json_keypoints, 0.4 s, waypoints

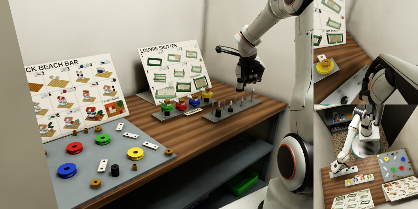R 611 -356 919, 1 1 -100, 52 -86 0, 7, tips 25 46 154, 25 85 156, 9 63 91, -14 60 81, -31 59 73. Base. Camera -155 471 1330, 81 -41 -41, -45 -89 -1
{"arm": {"points": [610.1, -357.4, 1038.8, 603.9, -344.6, 918.8, 617.9, -367.8, 918.7], "thumb": [24.7, 45.9, 153.9], "index": [25.2, 85.3, 156.1], "middle": [9.3, 63.4, 90.5], "ring": [-13.9, 60.3, 80.5], "little": [-31.1, 58.5, 73.4]}, "base": [0.0, 0.0, 0.000]}

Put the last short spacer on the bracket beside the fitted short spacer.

{"arm": {"points": [612.8, -372.1, 1013.2, 608.2, -364.5, 893.2, 618.4, -381.7, 893.3], "thumb": [24.5, 48.8, 152.8], "index": [25.5, 81.9, 154.8], "middle": [9.3, 63.5, 90.9], "ring": [-14.0, 60.6, 80.3], "little": [-30.6, 58.5, 73.5]}, "base": [-0.1, -0.1, 0.000]}
